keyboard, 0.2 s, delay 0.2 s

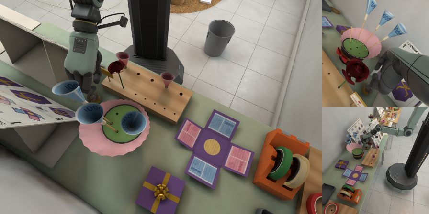R -196 495 327, -6 98 -17, -15 -17 -97, 4, tips 22 39 129, 24 73 130, 8 52 90, -13 48 80. Camera 1369, 3 89 46, 100 -4 0

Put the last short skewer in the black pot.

> f13 s1 q1
